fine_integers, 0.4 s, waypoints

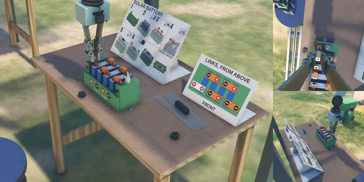R 487 -415 968, -1 0 -100, 100 0 -1, 16. Base. Camera -320 -1713 1787, 53 65 -55, 79 -61 3
48716,-41495,96750,-22166,-22219,80,1644,0,0,0

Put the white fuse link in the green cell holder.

48716,-41495,95150,-22157,-22295,78,81,-1,-75,0
